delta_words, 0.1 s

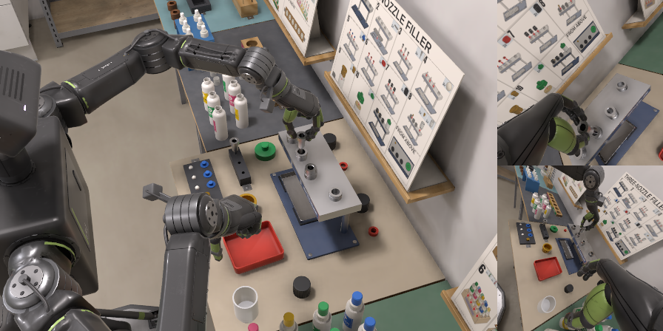R -74 834 577, 0 100 -1, 56 1 83, 72, tips 15 3 125, 24 90 126, 6 90 126, -10 40 66, -22 39 59. L 81 899 915, -2 100 0, -100 -2 -2, 18, tips 15 -29 124, 24 -63 125, 6 -63 125, -10 -43 56, -22 -42 51. Base. Camera 1151, -4 74 67, 100 5 0

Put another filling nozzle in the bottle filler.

R right 0 open 1t500500500m500500500r500500500l501500500 L down 22 tipaway 0 close 15t502483495i499508497m500507497r500500500l501501501 B500500500
